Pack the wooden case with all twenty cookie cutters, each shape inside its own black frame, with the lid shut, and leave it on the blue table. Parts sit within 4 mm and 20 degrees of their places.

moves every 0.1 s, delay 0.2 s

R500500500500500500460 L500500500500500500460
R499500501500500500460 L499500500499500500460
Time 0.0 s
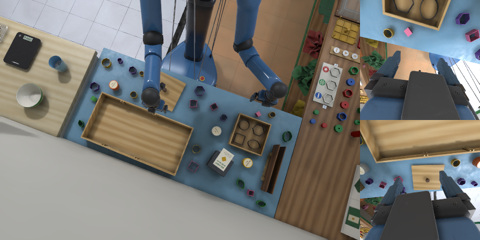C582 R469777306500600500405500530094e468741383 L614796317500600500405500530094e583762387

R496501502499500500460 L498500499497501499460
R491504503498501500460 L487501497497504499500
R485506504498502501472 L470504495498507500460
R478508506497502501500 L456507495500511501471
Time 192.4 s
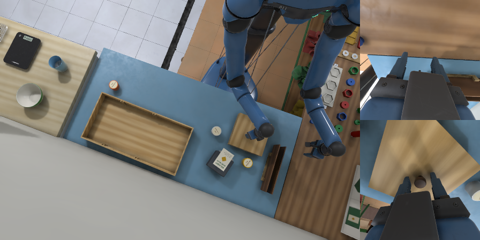C582 R609828275500600500408500460052e577785346 L691823251500600500453500412061e677780328

R500493501
R500485500499500499500
R500476500497500498500
R497473506494500497500
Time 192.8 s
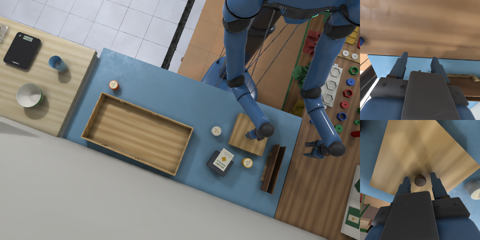C582 R609826275500600500408500460052e577785346 L691823251500600500453500412061e677780328

R492474517489500496500
R487477529487500495540
R484480538488500494540
R483484538490500495540
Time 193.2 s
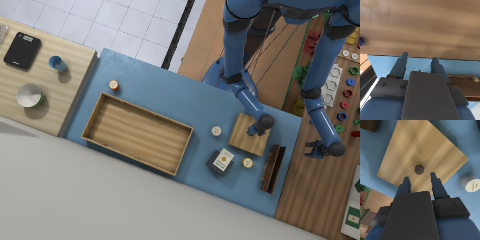C582 R607815279506599487408500460052e575788352 L691823250499600500453500412061e677780328

R485487533493500497540
R489491524496500498540
R493495515498500499527
R496498508499500500500
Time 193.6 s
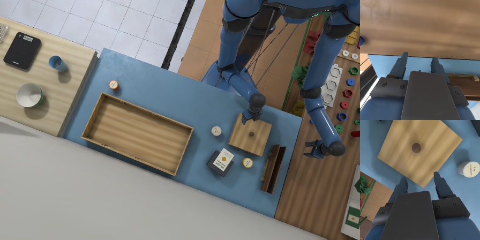C582 R600808295512596473408501460075e567795370 L691822251500600500453500412061e677780328

hold
R500500502
R500500501
hold
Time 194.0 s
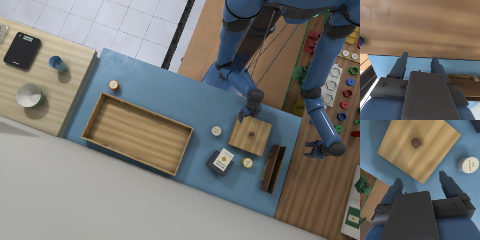C582 R599807298513595472408501460094e565795375 L691823250500600500453500412061e677780328

hold
hold
hold
hold
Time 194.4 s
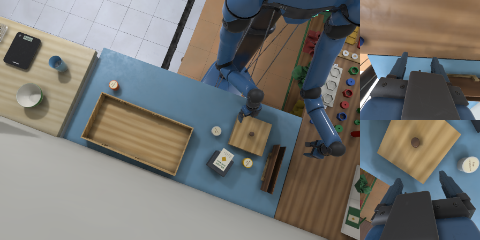C582 R599807298513595472408501460094e565795375 L691823251500600500453500412061e677780328

hold
hold
hold
hold
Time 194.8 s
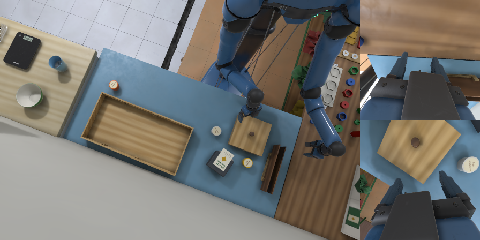C582 R599807298513595472408501460094e565795375 L691823251500600500453500412061e677780328

done
